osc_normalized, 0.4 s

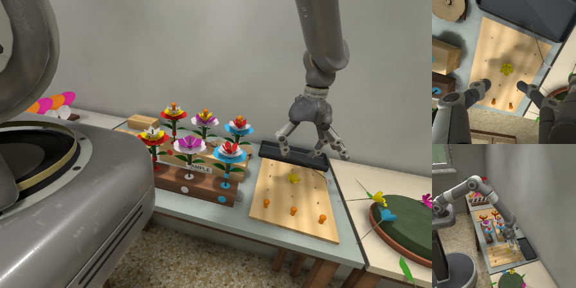R 583 -331 134, 0 -3 -100, 25 -97 3, 54, tips 0 -40 176, 30 125 156, 0 38 178, -30 125 157. Base. Camera -23 -204 451, 85 19 -49, 27 -96 8

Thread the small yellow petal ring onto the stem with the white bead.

[0.039, -0.059, -0.217, 0.006, -0.004, 0.032, 0.29, 0.000, 0.000, 0.000, 0.000, 0.000, 0.000, 0.000, 0.000, 0.000, 0.000, 0.000, 0.000, 0.000, 0.000, 0.000]
